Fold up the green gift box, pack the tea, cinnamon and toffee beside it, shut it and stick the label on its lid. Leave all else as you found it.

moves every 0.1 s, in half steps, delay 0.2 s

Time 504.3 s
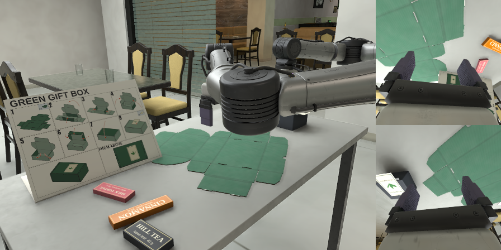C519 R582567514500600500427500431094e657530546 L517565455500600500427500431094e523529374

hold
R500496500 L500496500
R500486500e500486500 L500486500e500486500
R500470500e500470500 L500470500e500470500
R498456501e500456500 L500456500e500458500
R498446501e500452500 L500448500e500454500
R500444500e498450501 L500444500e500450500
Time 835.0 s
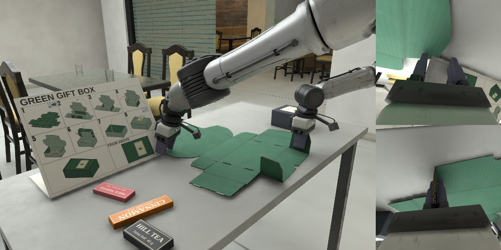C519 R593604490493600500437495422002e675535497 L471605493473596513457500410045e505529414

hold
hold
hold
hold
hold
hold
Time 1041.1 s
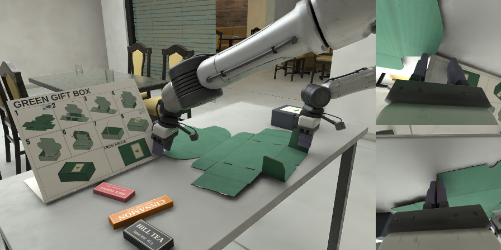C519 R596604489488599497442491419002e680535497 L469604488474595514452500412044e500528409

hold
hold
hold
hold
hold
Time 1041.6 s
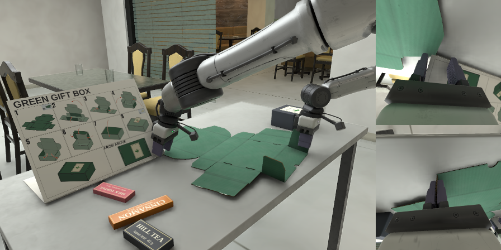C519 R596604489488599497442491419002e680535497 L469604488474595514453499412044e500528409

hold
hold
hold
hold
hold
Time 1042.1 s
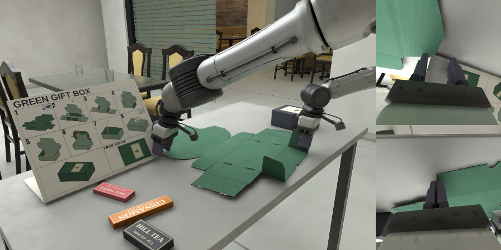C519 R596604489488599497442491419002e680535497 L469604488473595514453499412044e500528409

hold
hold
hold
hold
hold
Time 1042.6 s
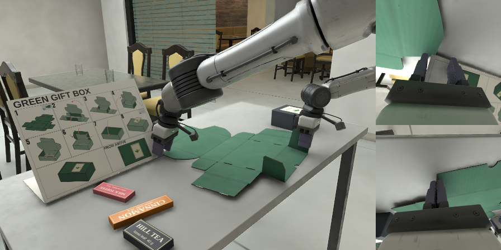C519 R596604489488599497442490419002e680535497 L469604488474595514453499412044e500528409

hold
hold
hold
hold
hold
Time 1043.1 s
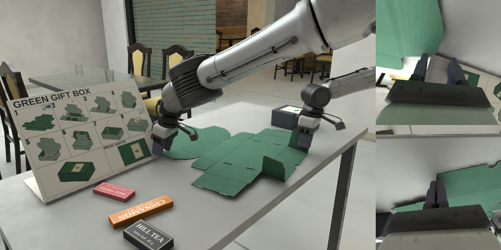C519 R596604489488599497442490419002e680535497 L469604488474596514453500412044e500528409

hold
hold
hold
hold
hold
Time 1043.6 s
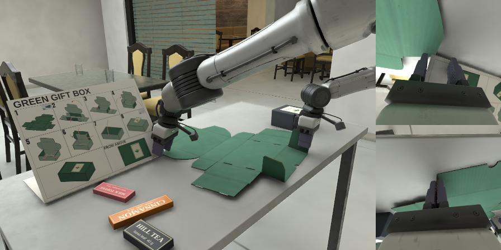C519 R596604489488599497442491419002e680535497 L469604488474595514453500412044e500528409

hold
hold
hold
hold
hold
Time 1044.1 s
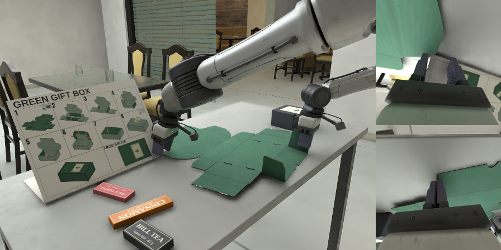C519 R596604489488599497442490419002e680535497 L469604488474596514453499412044e500528409

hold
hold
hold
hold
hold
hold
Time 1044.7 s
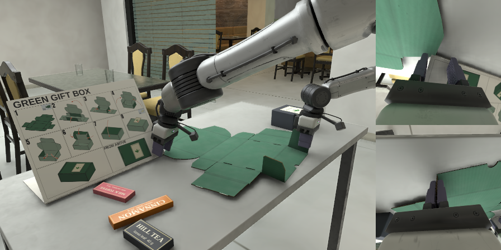C519 R596604489488599497442491419002e680535497 L469604488474595514453500412044e500528409

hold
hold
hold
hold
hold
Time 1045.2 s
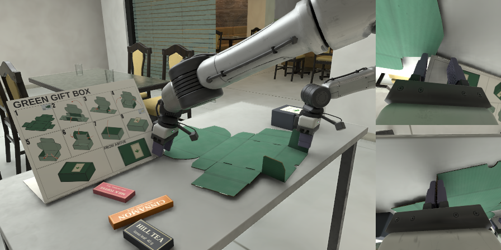C519 R596604489488599497442490419002e681535497 L469604488474596513453499412044e500528409

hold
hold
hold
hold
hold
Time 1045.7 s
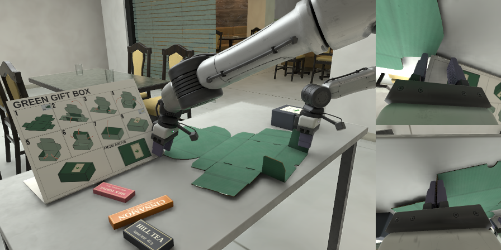C519 R596604489487599497442490419002e681535497 L469604488474596514453499412044e500528409

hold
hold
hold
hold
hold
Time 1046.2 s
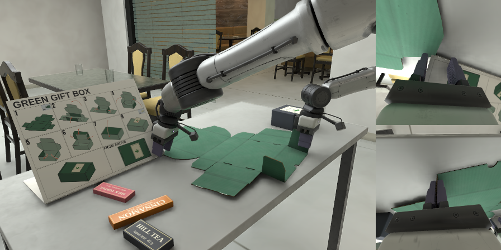C519 R596604489487599497442490419002e681535497 L469604488474596513453499412044e500528409

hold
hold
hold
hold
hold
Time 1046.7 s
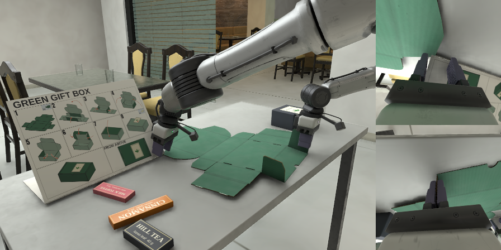C519 R596604489488599497442490419002e680535497 L469604488474596513453499412044e500528409

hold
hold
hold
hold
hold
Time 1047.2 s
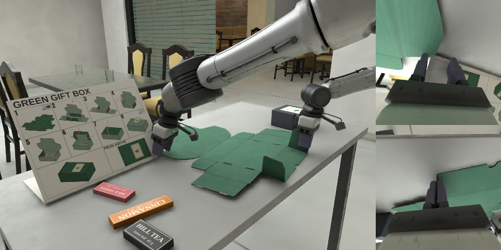C519 R596604489488599497442491419002e680535497 L469604488474596513453499412044e500528409

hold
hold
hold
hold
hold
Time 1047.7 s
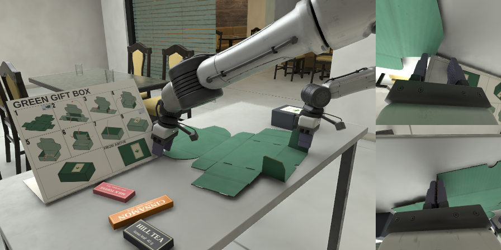C519 R596604489488599497442490419002e681535497 L469604488474596514453499412044e500528409

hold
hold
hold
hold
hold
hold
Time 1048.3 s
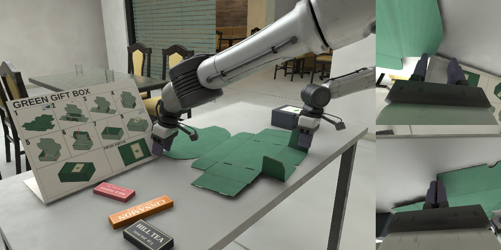C519 R596604489488599497442490419002e681535497 L469604488474596513453499412044e500528409

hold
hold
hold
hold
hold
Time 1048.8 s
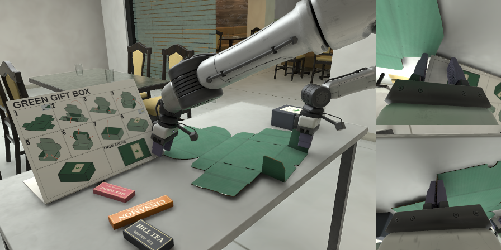C519 R596604489488599497442490419002e681535497 L469604488474596513453499412044e500528409

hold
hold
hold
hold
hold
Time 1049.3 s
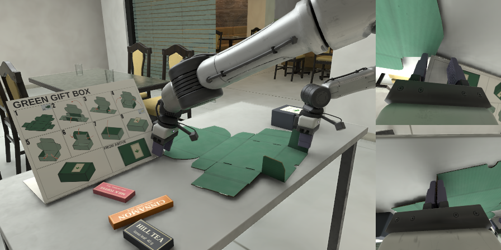C519 R596604489488599497442490419002e680535497 L469604488474596514453499412044e500528409

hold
R530510503 L477510491502502501500
R533510502 L477510491502504501500
L477510491502506501500
R535510503 L474510491500506503500
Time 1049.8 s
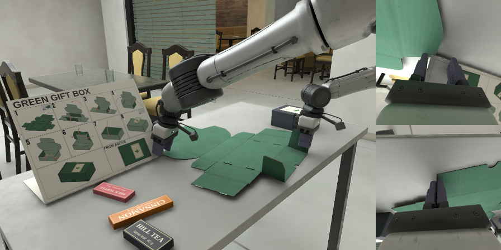C519 R596604489488599497442490419002e681535497 L469604488474596514452500412044e500528409

R535510503 L474508491500506503500
R538510503 L473510490500506503500
hold
L473510490502502504500
hold
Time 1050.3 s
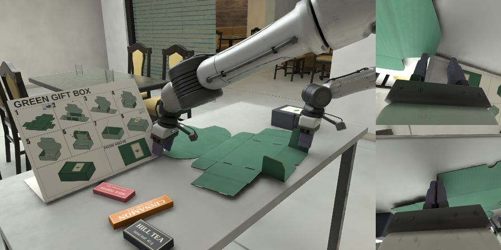C519 R596604489487599497442490419002e681535497 L469604488475596515448500415044e500528409

hold
hold
hold
hold
L472510487
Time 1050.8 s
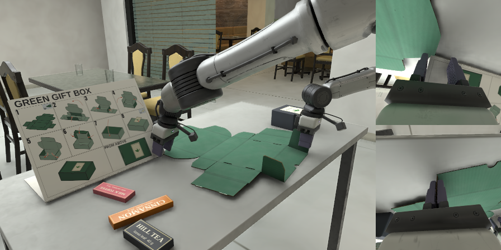C519 R597604489487599497442490419002e681535497 L469604489475596515447500415044e500528409

hold
hold
hold
hold
hold
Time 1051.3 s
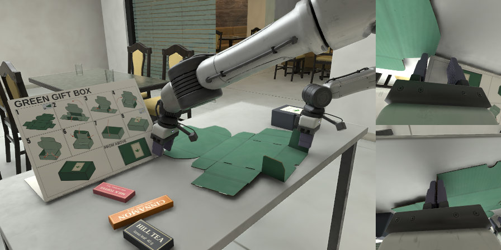C519 R597604489487599497442490419002e681535497 L469604489475596516446500416044e500528408

hold
hold
hold
hold
hold
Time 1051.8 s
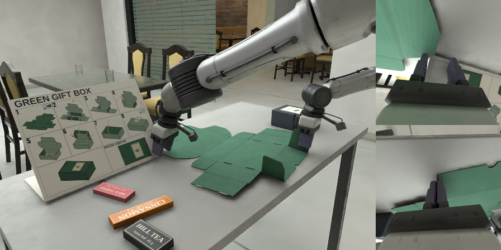C519 R597604489487599497442490419002e681535497 L469604489475596516446500416044e500528409

hold
L472510487502500501500
L472510487502504501500
L471510489500506503500
R538510503 L471510489500506503500
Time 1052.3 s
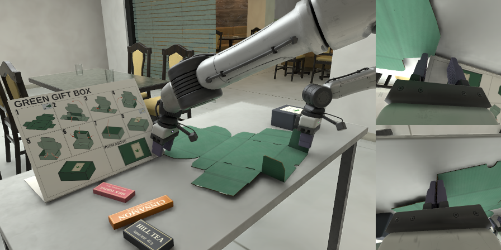C519 R597604489486599497442489419002e682535497 L469604489475596516446500416044e500528408

L473510490502506504500
L470510490502506504500
hold
hold
L471510489
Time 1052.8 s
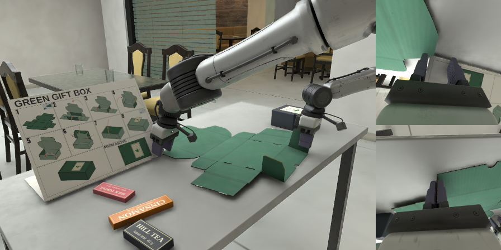C519 R597604489486599497442490419002e682535497 L469604489476596517442500419044e500528408

hold
hold
hold
hold
hold
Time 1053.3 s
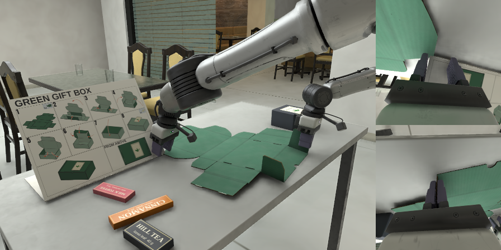C519 R597604489486599497442489420002e682535497 L469604489476596517441500419044e500528408

hold
hold
hold
R539510501
hold
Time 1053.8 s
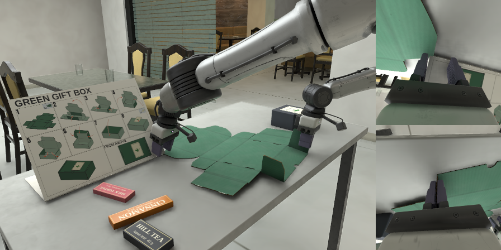C519 R597604489486599497442489420002e682535497 L469604489476596518440500420044e499528408

hold
hold
hold
hold
hold
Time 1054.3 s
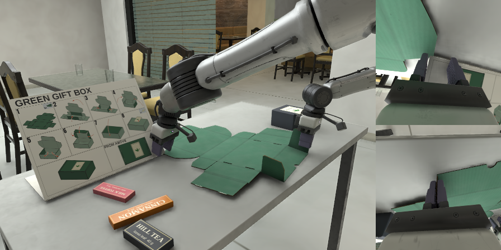C519 R597603489486599497442490420002e682535497 L469604489476596518440500420044e500528408

hold
hold
hold
hold
hold
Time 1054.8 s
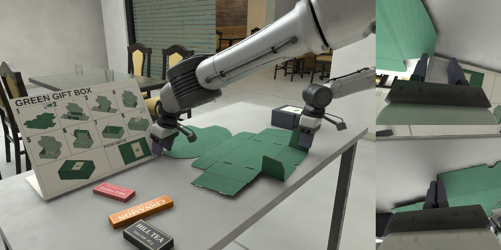C519 R597604489487599497441490420002e682535497 L469604489476596518440500420044e500528408

hold
hold
hold
hold
L471506486
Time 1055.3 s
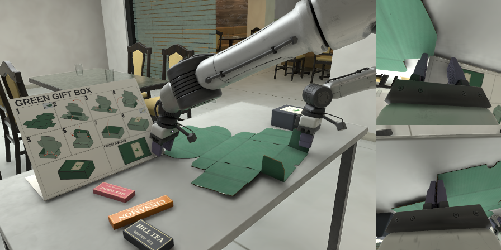C519 R597604489486599497442489420002e682535497 L469604489476596517440500420044e500528408

L471504486
hold
hold
R535510503
hold
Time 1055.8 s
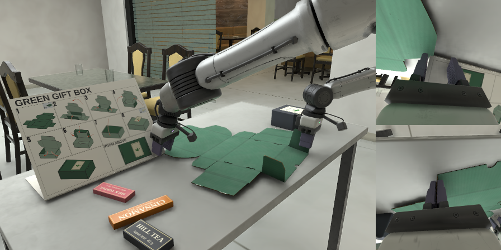C519 R597604489486599497442489419002e682535497 L470604489476596517440500420044e499528408

hold
hold
hold
hold
hold
hold
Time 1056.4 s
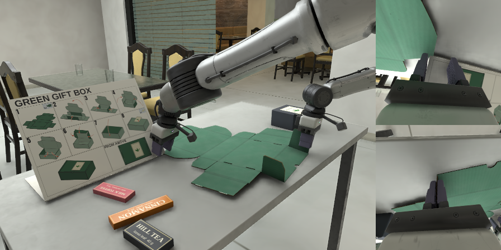C519 R597604489487599497441490420002e682535497 L470604489477596517441500420044e499528408

hold
R536510512503498485500
R535510520503496485500
R534510528
R536510529504496488500
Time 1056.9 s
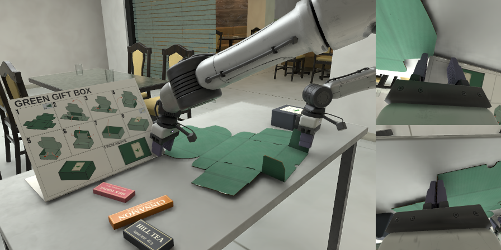C519 R597604490487599497442490419002e682535497 L470604488477596517441500419044e499528408

R536510529505494486500
R534510528
R533510529505494486500
R531510528
R533510519
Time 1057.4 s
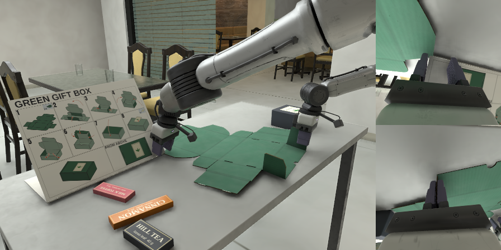C519 R597604495487599496445489417002e681534498 L470604489477596517441500419044e499528408

R533510512
R534510508505498486500
hold
hold
hold
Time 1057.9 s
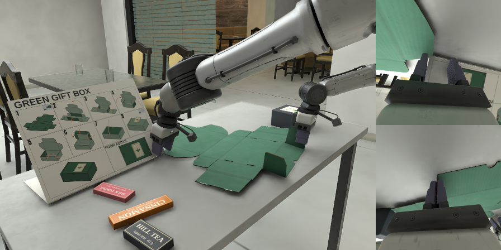C519 R597604498487599496447489416002e681533498 L470604489477596518441501419044e499528408

hold
hold
hold
hold
hold
hold
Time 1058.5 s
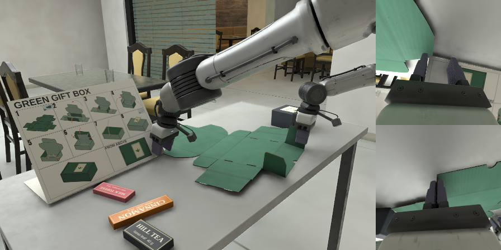C519 R597604498487599496447490416002e681533498 L469604489477596517441500419044e499528408

hold
hold
hold
hold
hold
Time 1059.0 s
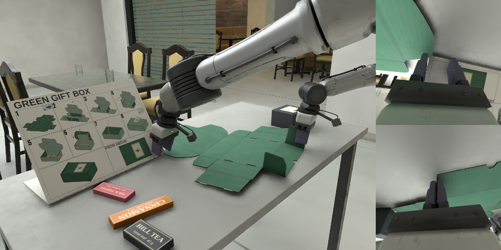C519 R597604498487599496447489416002e681533498 L469604489476596517441500419044e499528408

hold
hold
R537510514
R535510523505496486500
R536510529505494486500
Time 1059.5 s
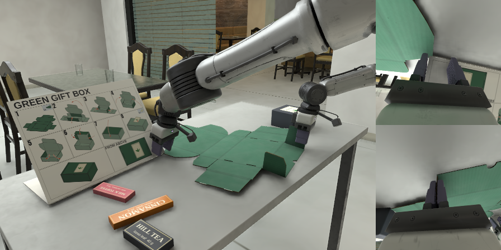C519 R597604498486599496447489416002e681533498 L469604489476596517441500419044e499528408

R535510530505494486500
R535510530505494486500
R535510533505494486500
R534510532507494488500e501484508
R535510533507494488500
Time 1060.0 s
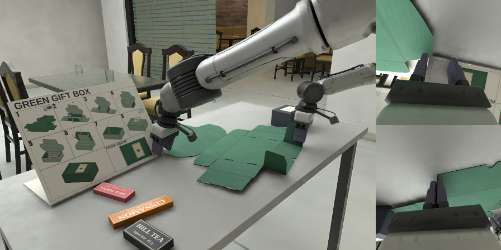C519 R596604503487599495450489414002e680532499 L470604489477596518441500419044e499528408

R537510527
R539510521
hold
R541510518
R541510518509498484500
